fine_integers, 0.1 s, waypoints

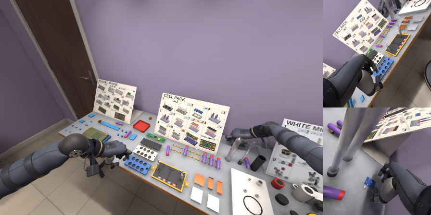R 612 -465 801, 10 -6 -99, 51 86 0, 23, tips 16 20 108, 16 73 108, 6 44 74, -10 41 66, -21 39 59. L 420 181 914, 0 0 -100, -65 76 0, 6, tips 18 -31 106, 18 -62 107, 6 -43 74, -10 -40 66, -21 -39 60. Base. Head 0 34. Camera 139 0 1405, 83 0 -56, 0 -100 0
61159,-46503,80068,7973,29227,-442,2301,1625,2042,10750,1645,7335,10762,643,4351,7404,-993,4067,6626,-2118,3915,5932,42048,18079,91381,10792,-29472,29,648,1778,-3141,10608,1788,-6235,10739,634,-4343,7447,-994,-3999,6576,-2147,-3899,5954,0,0,0,12,5967

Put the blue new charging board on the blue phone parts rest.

61459,-46367,79662,7865,29369,-335,2568,1577,1862,10603,1614,7487,10751,641,4353,7416,-995,4068,6642,-2092,3918,5935,42099,18109,91415,10890,-29426,34,660,1780,-3122,10615,1835,-6270,10721,631,-4349,7480,-1003,-4015,6529,-2125,-3899,5963,16,0,3,12,5967
